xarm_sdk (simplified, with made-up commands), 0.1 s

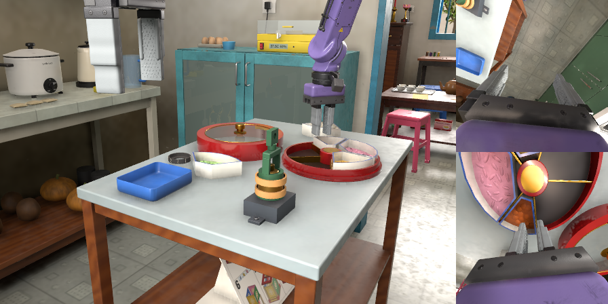R 385 -389 67, 0 0 -100, 85 52 0, 22. L 594 246 281, 0 0 -100, 0 100 0, 94. Base. Camera 375 671 339, 23 -92 -31, -97 -24 0
right.set_servo_cartesian([385.3, -389.0, 67.4, -179.9, -0.1, 121.4])
right.set_gripper_position(201)
left.set_servo_cartesian([594.1, 245.9, 280.6, -180.0, 0.0, -180.0])
left.set_gripper_position(850)
base.move(0.0, 0.0, 0.0)

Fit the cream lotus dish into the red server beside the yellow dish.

right.set_servo_cartesian([388.6, -451.2, 66.3, -179.9, -0.1, 136.9])
left.set_servo_cartesian([594.4, 244.8, 280.7, -180.0, 0.0, -180.0])
base.move(-0.2, 0.0, 0.0)
